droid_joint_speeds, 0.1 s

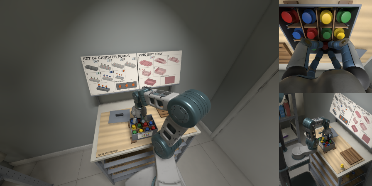R joints 14 -37 -14 137 4 50 -26, 472 47 111, 14 0 -99, 69 72 10, 28, tips 0 -23 157, 23 0 157, 0 24 157, -24 0 157. Torso joints 578. Base. Camera 25 144 705, 78 -18 -60, -22 -97 0

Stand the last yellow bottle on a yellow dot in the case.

[0.13, 0.06, -0.24, -0.50, -0.04, 0.81, -0.19, 0.82, 0.000, -0.009, 0.000, 0.000, 0.000, 0.000, 0.000, 0.013, 0.001, 0.000, 0.000, 0.000, -0.001, 0.000, 0.000, 0.00]
